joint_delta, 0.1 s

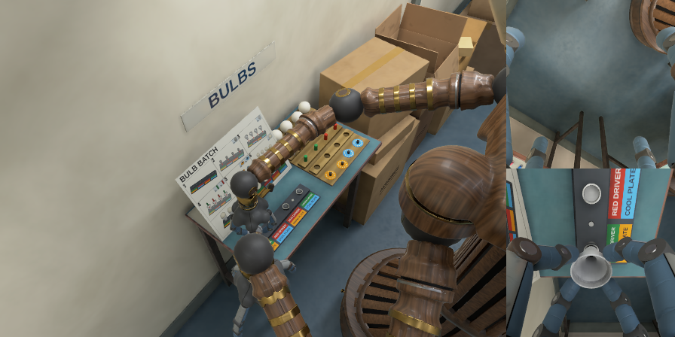R joints -19 73 -87 65 73 -86 -52, 552 349 89, 0 0 -100, -72 69 0, 48, tips 0 -33 179, 35 0 179, 1 34 179, -33 0 179. L joints -66 -66 102 140 83 -116 112, 318 538 261, 0 0 -100, 0 -100 0, 195, tips 0 110 179, 110 0 179, 0 -110 179, -110 0 179. Torso joints 356. Base. Camera 52 723 1219, 48 -40 -78, -74 -66 -11

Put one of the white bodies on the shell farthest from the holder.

R498496499495496504497485t500510496i484501493m501484493r514500494 B500500500
